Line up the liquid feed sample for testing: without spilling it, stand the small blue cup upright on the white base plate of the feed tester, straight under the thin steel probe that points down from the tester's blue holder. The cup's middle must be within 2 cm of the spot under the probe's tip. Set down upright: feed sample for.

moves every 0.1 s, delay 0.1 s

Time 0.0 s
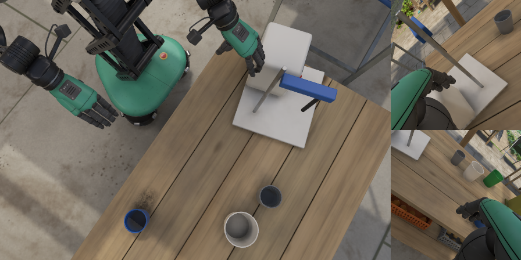C577 R433679310500600500584500445096t515488623i521606624m504606625r487607622l472604602e351675358 L532678343500600501416500554096t515512623i521394624m504394625r487393622l472396602e501659436

hold
R500498495501501499500 L499498501499501500500
R501494487502502497500 L497494502499504499500
R502490475504505494500 L495491502498506498500
R503486464507507491500 L494489503498507498500
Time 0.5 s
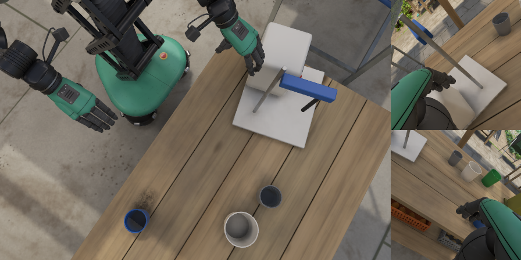C577 R434677307503600502582499443096t515488623i521606624m504606625r487607622l472604602e352675357 L531677343501600499418501558096t515512623i521394624m504394625r487393622l472396602e501660437

R503483456509509489500 L493488504497508498500
R503481453509510488500 L492486504497509498500e507500511
R503482454509510488500 L492485505497510498500e512496514
R503482455508510488500 L491484505496511498500e512495514
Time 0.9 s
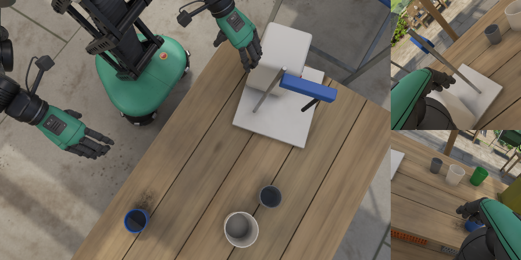C577 R436670288521597514573494432096t515488623i521606624m504606625r487607622l472604602e359675347 L528671345504600495426507567096t515512623i521394624m504394625r487393622l472396602e503661441

R503483456509510488500 L490483505496511497500e512495515
R503483457509510487500 L490482505496512497500e510495514
R503483457509511487500 L490482505496512497500e508498512
R503483457508511488500 L490482506496512497500
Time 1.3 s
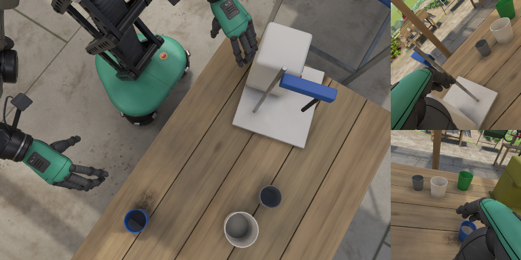C577 R437662269541588523561492421096t515488623i521606624m504606625r487607622l472604602e366671337 L524664347507599488439514578096t515512623i521394624m504394625r487393622l472396602e508658447

R503484456508511488500 L491483506496512498500
R503483456509510488500 L491482505496511498500
R504483456509510488500 L492483505496511497500
R504483455509511488500 L491485505497510497500
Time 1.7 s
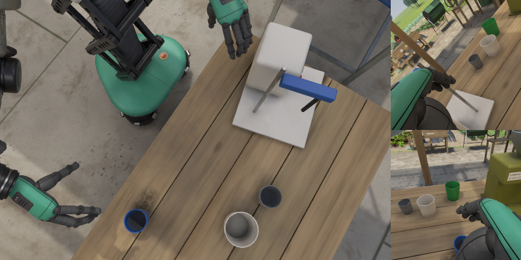C577 R439655251560576527547494412096t515488623i521606624m504606625r487607622l472604602e373665328 L520656349509598480454522586096t515512623i521394624m504394625r487393622l472396602e510658452

R504483455508511488500 L492487504497509498500
R504483456508510488500 L493487504497509498500
R504486463506509491500 L495489504498508499500
R503490473504507494500 L496491503498506499500
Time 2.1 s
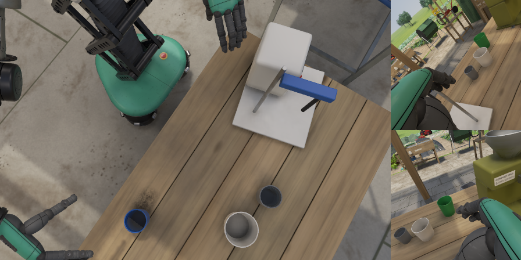C577 R441647232576560526534499406096t515488623i521606624m504606625r487607622l472604602e381655318 L517651350509596475468527591096t515512623i521394624m504394625r487393622l472396602e512658455

R502494485502504497500 L497494502498503499500
R501497494 L498497501
L499499500500501500500
hold
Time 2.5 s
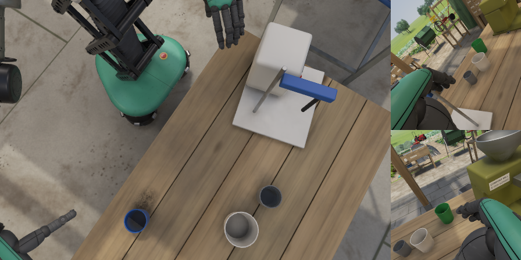C577 R442645226579556524529500404096t515488623i521606624m504606625r487607622l472604602e384649315 L516648351509596472472529591096t515512623i521394624m504394625r487393622l472396602e512658456

hold
R500502500 L500501500
R500505500e501505500 L500505500e500506499
R501510500e502512500 L500511501e500513498
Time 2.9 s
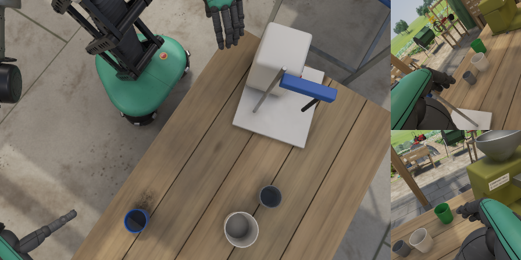C577 R442645226579556524529500404096t515488623i521606624m504606625r487607622l472604602e384649315 L516649350509596472472529592096t515512623i521394624m504394625r487393622l472396602e512658456

R501516500e502518499 L500516500e500519497
R501519500e502522499 L501519500500500501500e501522497
R500523500e502525499 L501523500e501525498
R500526500501500500500e502526500 L501526500e501527498
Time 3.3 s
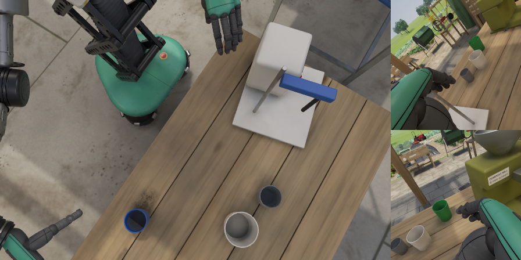C577 R442653226579556524529500404096t515488623i521606624m504606625r487607622l472604602e385656315 L516657351508596473472529592096t515512623i521394624m504394625r487393622l472396602e512665455

R500524500e502525499 L500524500e502526498
R500521500e502525499 L500521500e503525497
R500522500e502526499 L500521500e503525496
R500522500e502526499 L500522500e503525496
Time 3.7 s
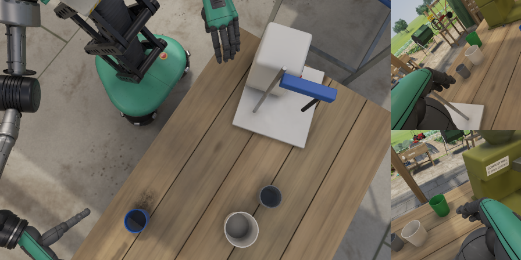C577 R442664226579556524529501404096t515488623i521606624m504606625r487607622l472604602e386668315 L516667350508596473472529592096t515512623i521394624m504394625r487393622l472396602e513677454

R500522500e502525499 L500522500e503525496
R500520500e501524498 L500520500e503524496
R500519501e501524498 L500519500e504523495
R500520501e502525498 L500520500e504524495
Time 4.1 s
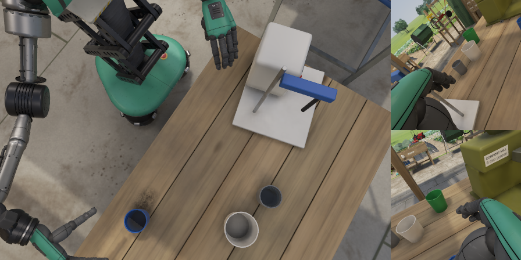C577 R442673225579556524529501404096t515488623i521606624m504606625r487607622l472604602e386679314 L516677350508596473472529592096t515512623i521394624m504394625r487393622l472396602e514688453

R500520500e502525498 L500520501501500500500e504524495
R500520500e502524498 L500521501e504525495
R500519500e502524498 L500520500e504525495
R500521500e502525498 L500520500e505525495
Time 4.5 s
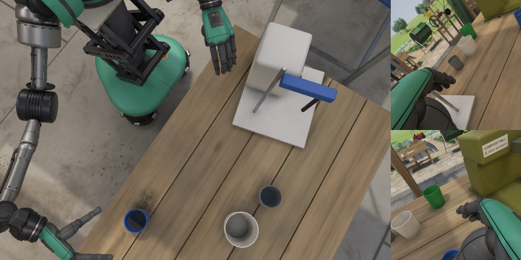C577 R442682225579556524529501404096t515488623i521606624m504606625r487607622l472604602e387689313 L516686350508596474472528592096t515512623i521394624m504394625r487393622l472396602e516698451

R500521500e502525497 L500520500e505526495
R500520500e502525497 L500520500e505526495
R500519500e503525497 L500519500e505526494
R500519500e503525497 L500519500e505526494
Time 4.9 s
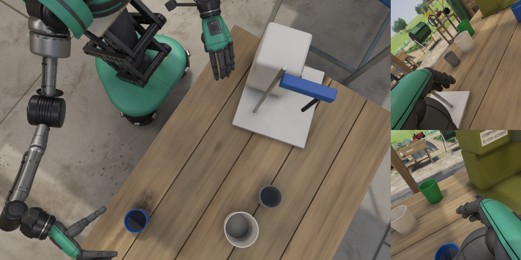C577 R442691225579556524529501404096t515488623i521606624m504606625r487607622l472604602e388700312 L516695350508596473472528592096t515512623i521394624m504394625r487393622l472396602e518710449

R500519501e502526497 L500519500e506526494
R500519501e502526497 L500519501e506526493
R499520501e503526497 L500519501e506527493
R499517500e503525496 L499517500499500500500e506526492
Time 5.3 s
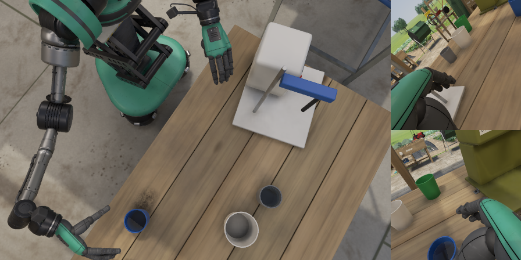C577 R442700226579556524529501404096t515488623i521606624m504606625r487607622l472604602e389712311 L516704351508596473472528592096t515512623i521394624m504394625r487393622l472396602e520721446

R499513500e503524495 L499514500e507524489
R499508501e502519495 L499508501e507519488
Re501510497 Le504509492
R499498501499500499500 L499499501500500499500
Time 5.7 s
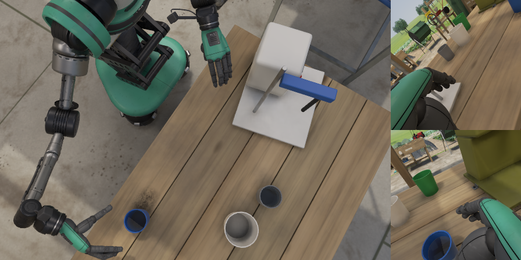C577 R442705226579556524529501404096t515488623i521606624m504606625r487607622l472604602e390722310 L516709350508596473472529592096t515512623i521394624m504394625r487393622l472396602e523731442

L499499501
hold
hold
hold
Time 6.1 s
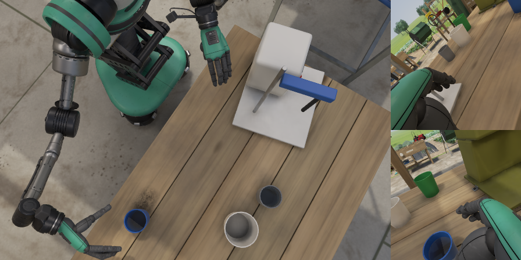C577 R442704226580556524529499404096t515488623i521606624m504606625r487607622l472604602e390722309 L516708351509596473472529592096t515512623i521394624m504394625r487393622l472396602e523731441

R505506501 L500501500
R510511502
R516518504
R519522505
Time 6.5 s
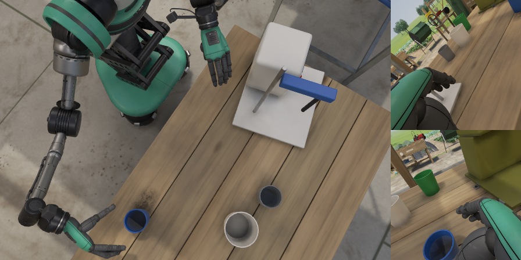C577 R445707226580556524529499404096t515488623i521606624m504606625r487607622l472604602e391724310 L516708351509596473472529592096t515512623i521394624m504394625r487393622l472396602e523731441

R521525506501500501500
R520524506
R516520505
R511514504
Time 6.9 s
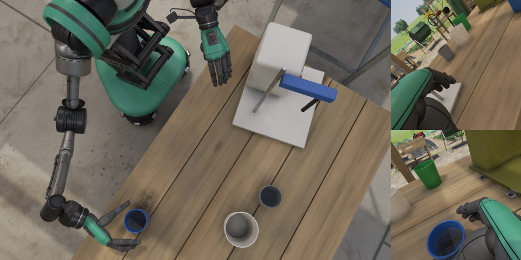C577 R453718229579556524529501404096t515488623i521606624m504606625r487607622l472604602e394730313 L516708351509596473472529592096t515512623i521394624m504394625r487393622l472396602e523731441

R506507502
R502503501
hold
hold
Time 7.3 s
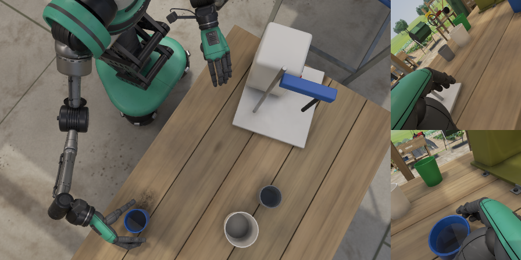C577 R455720229579556524529501404096t515488623i521606624m504606625r487607622l472604602e395732315 L516708351509596473472529592096t515512623i521394624m504394625r487393622l472396602e523731441

Rt500502501i500498501m500497500r500497500l500498501
R501501501t500508501i500492501m500492500r500492500l500494503
Rt500511501i500489501m500488500r500488500l500492504
R500501500t500512500i500487500m500488500r500488500
Rt500512500i500489500m500488500r500488500l501495502
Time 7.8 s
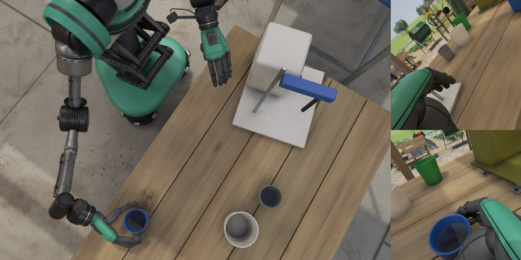C577 R456721230579556524529501404084t515497624i521596626m504596625r488597622l472598606e395732315 L516708351509596473472529592096t515512623i521394624m504394625r487393622l472396602e523731441

Rt500512500i500488500m500488500r500488500l501493503
Rt500514500i500488500m500488500r500488500l500488503
Rt500503500i500501500m500501500r500495500l500491502
Rt500508500i500499500m500502500
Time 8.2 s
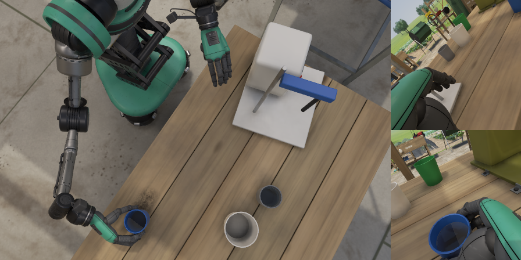C577 R456721229579556524529501404060t515508624i521584626m504583625r488582622l472587610e395732315 L516708351509596473472529592096t515512623i521394624m504394625r487393622l472396602e523731441

Rt501516499i500494500m500500499
Rt501520498i500491499m500496499r500498500
Ri500490499r500496500
Rt501520497i499487499m500494499l500496500
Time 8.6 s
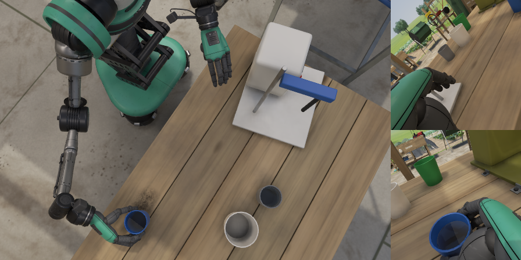C577 R456721229579556524529501404059t515512624i521585625m504585625r487583622l472585609e395732315 L516708351509596473472529592096t515512623i521394624m504394625r487393622l472396602e523731441

R500499500i499486499
R500495500
R500489500m500494500
R500482501
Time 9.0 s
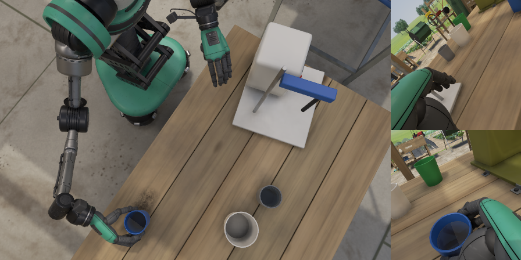C577 R456720229579556524529501404058t515512624i520585625m504584625r487582622l472581609e395732315 L516709351509596473472529592096t515512623i521394624m504394625r487393622l472396602e523731441

R499478501
R499480500
R499485500
R500492500
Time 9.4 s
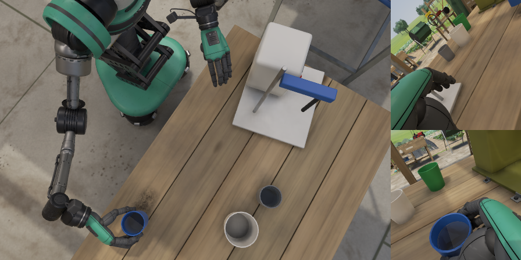C577 R456712229579556524529501404058t515511624i520585625m504584625r487582622l472581609e394729312 L516708351509596473472529592096t515512623i521394624m504394625r487393622l472396602e523731441

hold
hold
hold
R504497504
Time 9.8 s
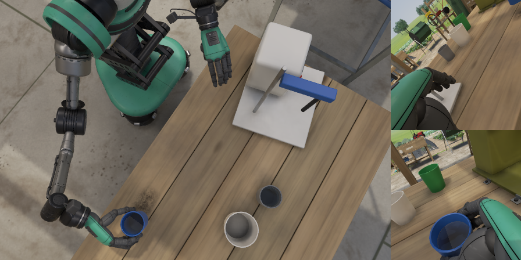C577 R456711229579556524529501404058t515511624i520585625m504584625r487582622l472581609e394728312 L516709351509596473472529592096t515512623i521394624m504394625r487393622l472396602e523731441

R509495508
R516496513500499500500
R523498517500498500500
R531498522500496500500
